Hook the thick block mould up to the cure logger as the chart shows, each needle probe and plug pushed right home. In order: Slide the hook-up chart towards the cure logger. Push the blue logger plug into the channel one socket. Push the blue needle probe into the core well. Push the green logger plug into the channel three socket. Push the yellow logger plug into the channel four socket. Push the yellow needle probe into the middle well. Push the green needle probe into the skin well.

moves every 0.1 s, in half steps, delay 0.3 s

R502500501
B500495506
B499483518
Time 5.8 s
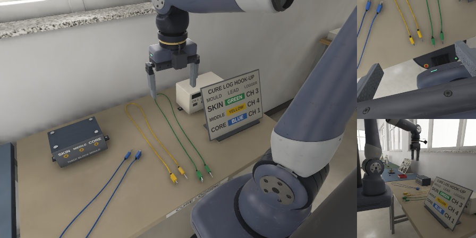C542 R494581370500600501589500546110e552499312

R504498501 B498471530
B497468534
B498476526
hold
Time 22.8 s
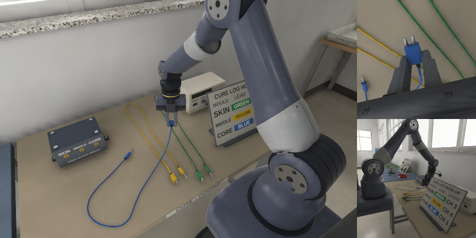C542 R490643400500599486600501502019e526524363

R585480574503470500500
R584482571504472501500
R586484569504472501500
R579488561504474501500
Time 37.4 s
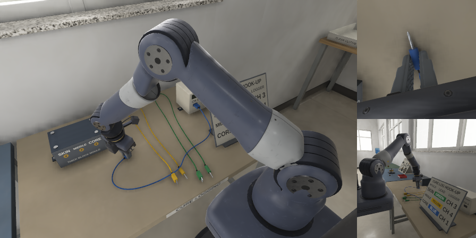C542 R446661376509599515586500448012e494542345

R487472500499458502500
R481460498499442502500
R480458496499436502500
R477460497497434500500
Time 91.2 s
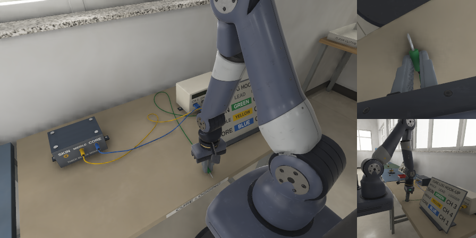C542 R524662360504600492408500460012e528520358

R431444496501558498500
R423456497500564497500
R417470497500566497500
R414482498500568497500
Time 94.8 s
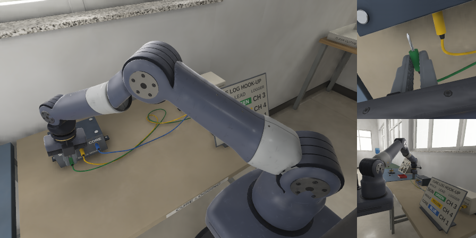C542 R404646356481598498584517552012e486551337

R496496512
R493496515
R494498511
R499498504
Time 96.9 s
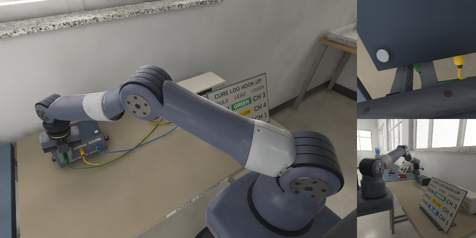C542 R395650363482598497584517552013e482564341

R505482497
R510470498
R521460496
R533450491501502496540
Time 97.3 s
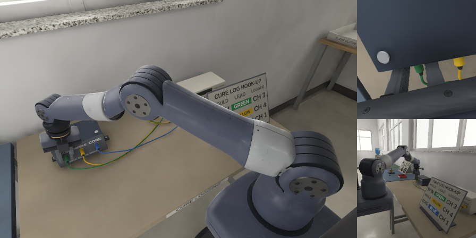C542 R395650363481598498584517552024e482563341

R548428485501502493540
R558412480501500493540
R562406481501500493534
R560410479500500490500
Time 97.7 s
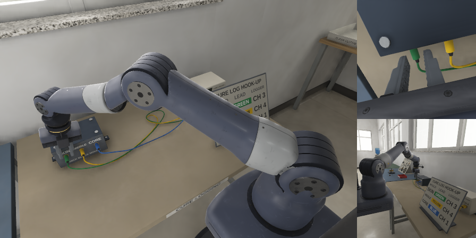C542 R399642362482598498584516552027e485554340

R548430485
R533452491501500496500
R518474497501500496500
hold
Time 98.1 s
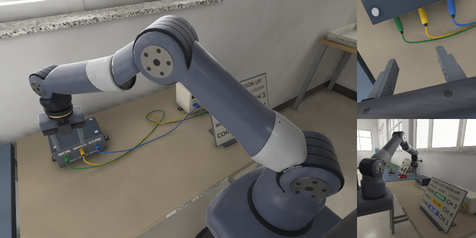C542 R411623358488599499585511552063e495536336

hold
hold
hold
hold
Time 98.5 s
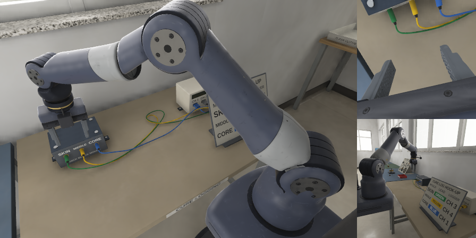C542 R415617356490600499585509552070e498532334

hold
hold
hold
hold
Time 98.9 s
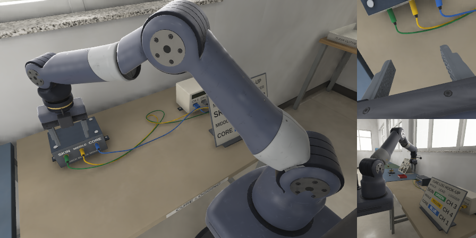C542 R415617356490600499585509552070e498532334

hold
hold
hold
hold
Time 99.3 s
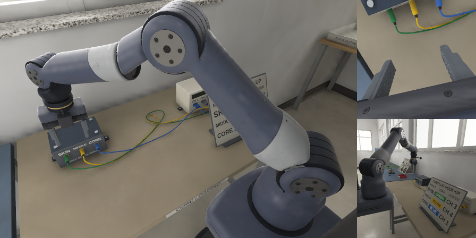C542 R415617356490600499585509552070e498532334

done
